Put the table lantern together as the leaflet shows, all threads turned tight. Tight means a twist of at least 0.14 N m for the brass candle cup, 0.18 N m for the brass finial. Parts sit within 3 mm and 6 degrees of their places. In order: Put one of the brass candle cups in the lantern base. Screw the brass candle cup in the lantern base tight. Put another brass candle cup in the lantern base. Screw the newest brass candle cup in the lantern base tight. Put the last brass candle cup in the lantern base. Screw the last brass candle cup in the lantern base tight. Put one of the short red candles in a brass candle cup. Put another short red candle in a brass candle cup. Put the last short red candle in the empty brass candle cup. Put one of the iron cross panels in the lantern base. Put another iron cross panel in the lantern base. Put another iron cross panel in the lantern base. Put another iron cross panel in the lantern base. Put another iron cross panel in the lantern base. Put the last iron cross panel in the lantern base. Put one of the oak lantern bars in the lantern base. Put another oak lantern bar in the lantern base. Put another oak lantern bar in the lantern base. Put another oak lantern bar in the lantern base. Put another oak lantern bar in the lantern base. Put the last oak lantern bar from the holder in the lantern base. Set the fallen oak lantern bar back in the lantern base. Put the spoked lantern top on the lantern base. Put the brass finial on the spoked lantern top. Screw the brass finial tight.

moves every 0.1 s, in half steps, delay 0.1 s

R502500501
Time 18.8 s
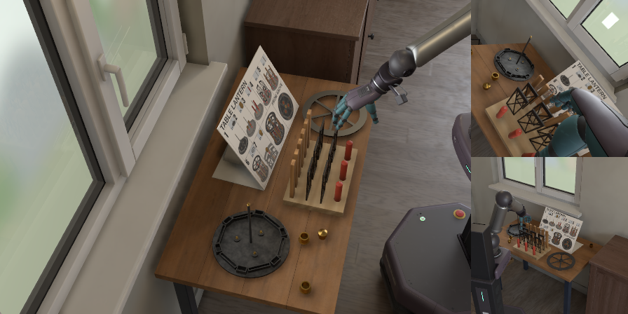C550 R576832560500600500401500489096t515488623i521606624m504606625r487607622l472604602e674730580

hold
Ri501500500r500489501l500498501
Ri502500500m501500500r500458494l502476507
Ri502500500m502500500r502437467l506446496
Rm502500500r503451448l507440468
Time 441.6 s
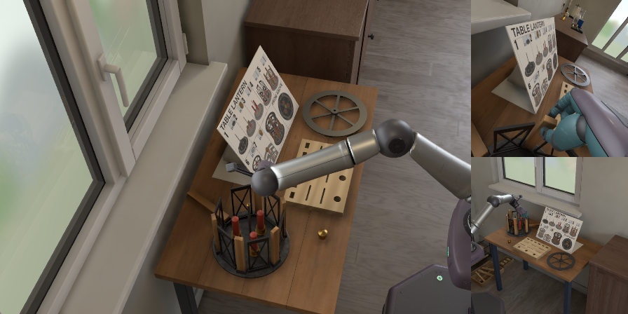C550 R500862527479597513534495594001t516536624i516558625m507545562r490543556l478542550e588785502

hold
Rt501506498i500495498
Rt500501500i500499500
Rt500498500i500502500
Rt500496500i500504500
Rt500489500i500510500m500500502r500499502l500499501
Rt500484500i499515500m500497504r500497504l501498505
Rt500488500i499511500m500499506r500499505l500499504
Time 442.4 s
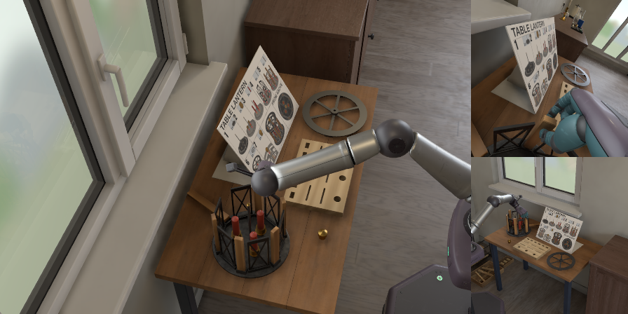C550 R500862527479597513534495594009t515531624i516564625m507545563r490543556l478542551e588785502

R502498501m499500506r500499503l501498504
Rt500499500m499500506r500500502l501499504
Rm500500505r500500502l501499504
Rm500500504r500500502
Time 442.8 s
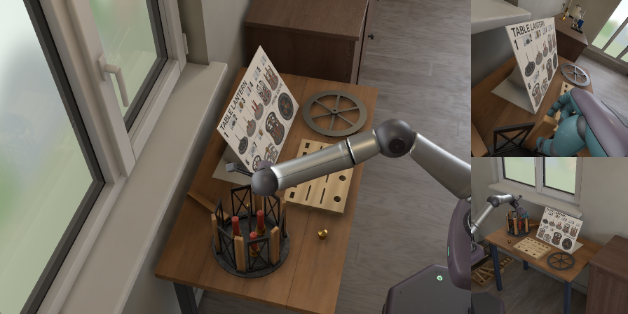C550 R500862527479597513534495594025t515519624i515575625m506544570r490541561l479539556e588785502

Rr500500502
Rr500500502l500500501
Rr500500502
R502496501
R502492501r500499501
R502476501r500499501
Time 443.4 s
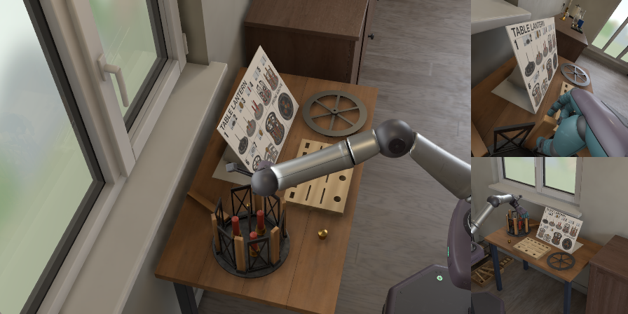C550 R500862527479597513534495594025t515519624i515575625m506544574r490541565l479539559e588785502

R502452501e507490505
R503424499497498501500
R503400499497492501500
R505386493496476499500
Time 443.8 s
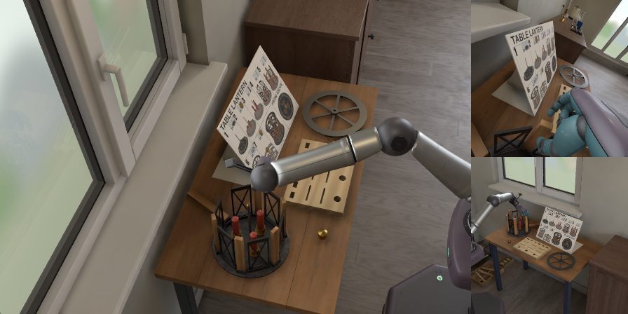C550 R500855527479597513534495594025t515519624i515575625m506544574r490540566l479539559e589783503

R503380486494452498500
R503390482493428497500e577426529
R505408482491412495500e584434545
R503436482492406493500
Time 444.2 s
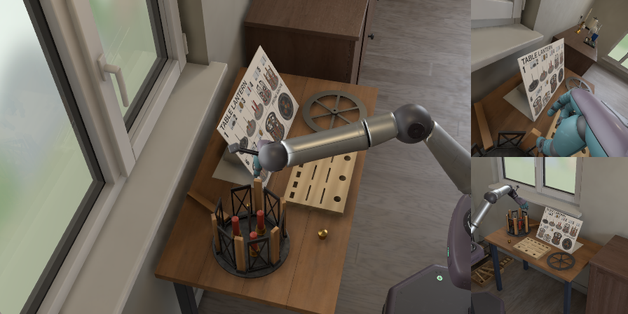C550 R500835524478597504510498599025t515519624i515575625m506544574r490540566l479539559e599772504

R501462481492408493500
R501482481494422493500
R499494485495446496500
R500496489498470499500
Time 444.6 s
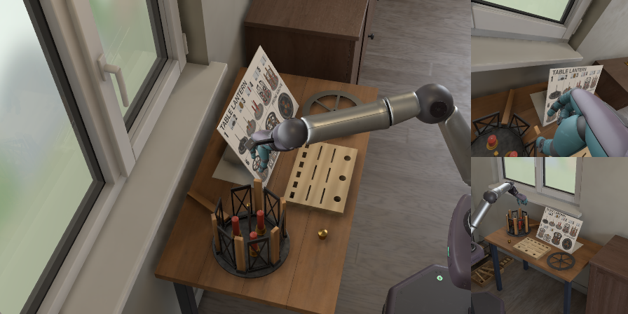C550 R500827520484598489457503590025t515519624i515575625m506544574r490540566l479539559e611765513

hold
R503498499500496500500
hold
hold
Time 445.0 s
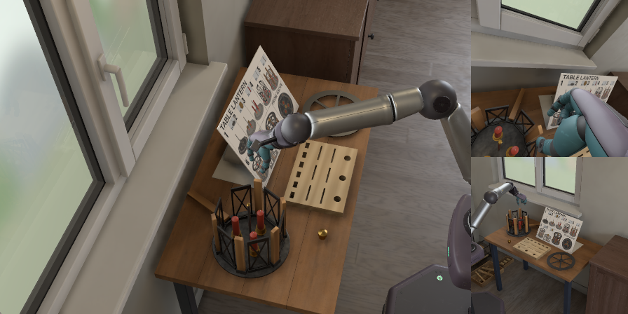C550 R500826519487598486445504584025t515519624i515575625m506544574r490540566l479539559e613764515

hold
B504499500
B513495500
B527490500
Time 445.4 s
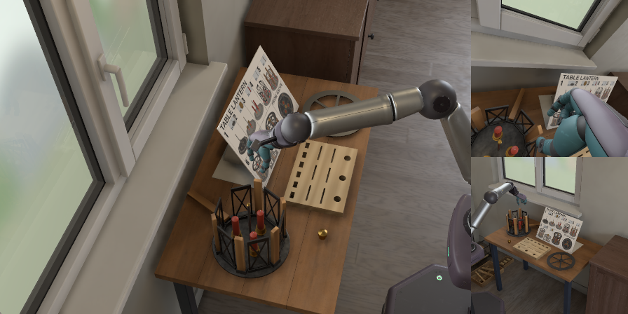C550 R500826519487598486445504584025t515519624i515575625m506544574r490540566l479539559e612765515

B541485500
B551482500
B555480500
B555479500
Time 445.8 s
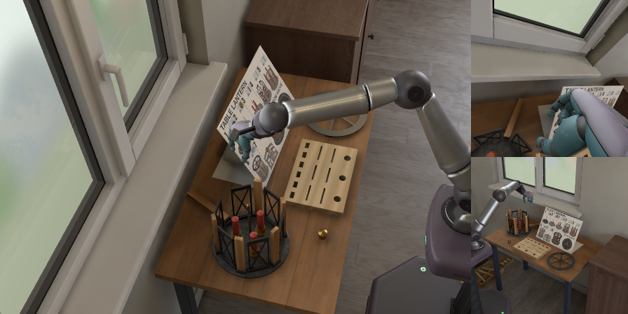C550 R484827531487598486445504584025t515519624i515575625m506544574r490540566l479539559e599765525

B551481500
B543484500
B532488500
B518493500
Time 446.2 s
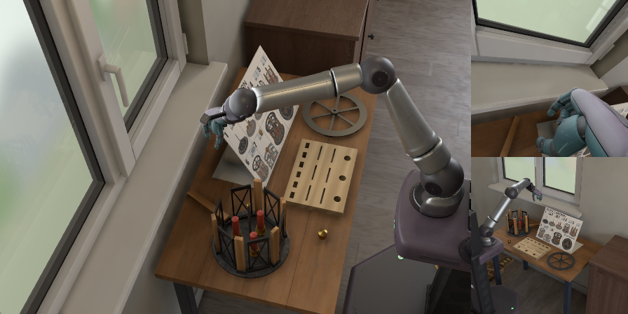C550 R466827544487598486445505584025t515519624i515575625m506544574r490540566l479539559e580764539

hold
hold
hold
hold
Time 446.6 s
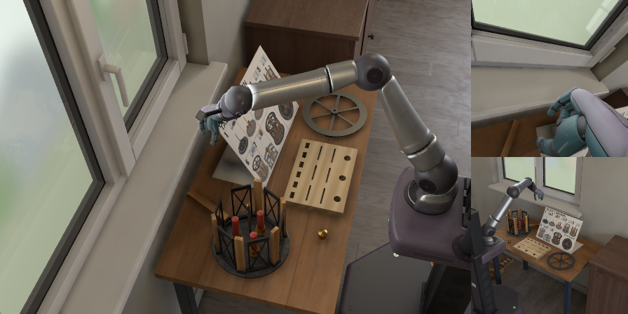C550 R464826546487598486445504584025t515519624i515575625m506544574r490540566l479539559e577764542

hold
hold
hold
hold
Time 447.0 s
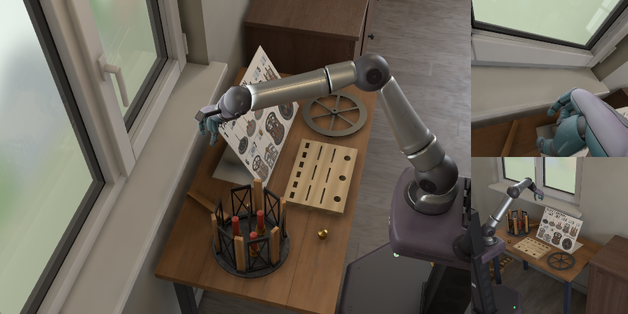C550 R464827546487598486445504584025t515519624i515575625m506544574r490540566l479539559e576765541

R506506500500494500500
R511518498499486497500
R524544494500464496500
R536572490498442493500
R546596485499422491500e533526577
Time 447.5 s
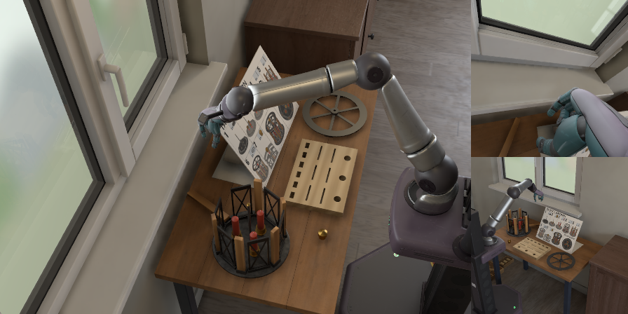C550 R465830545489598485438505579025t515519624i515575625m506544574r490540566l479539559e578764543

R548608482498412489500e525550593
R539614476500406489500e508574597
R528616472502406490500e490596593
R513616466504404491500e469616580
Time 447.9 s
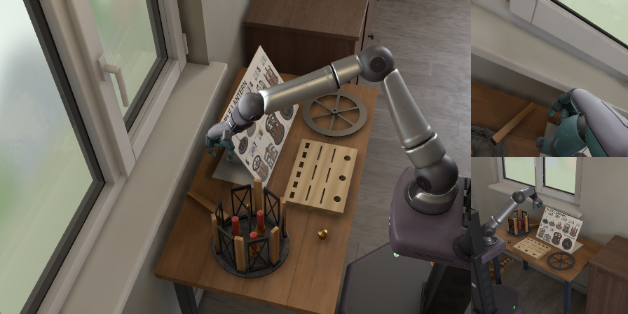C550 R473848542504598483409511539025t515519624i515575625m506544574r490540566l479539559e582771558

R500616461505404491500e452632563
R481616459507404492500e433640536
R467616457507406492500e416642507
R454610459509410493500e406640477
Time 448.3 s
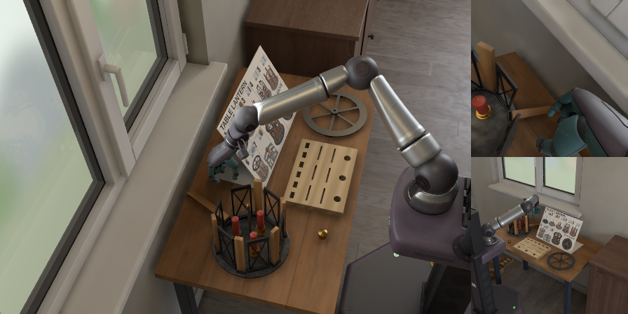C550 R474869536518598493403516483025t515519624i515575625m506544574r490540566l479539559e575793570

R450600464508418495500
R459574474507440498500
R474546484504462500500
R489520494
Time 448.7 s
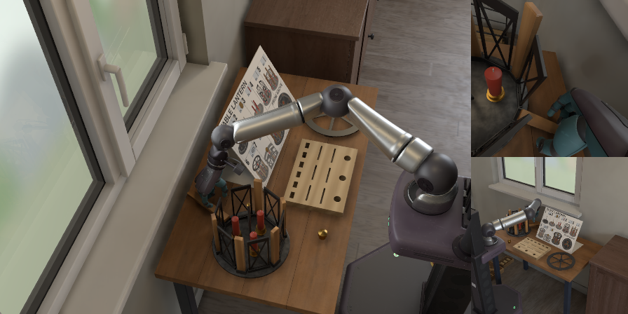C550 R466887530522597507423522440025t515519624i515575625m506544574r490540566l479539559e559815564

hold
hold
hold
R503510499500498500500
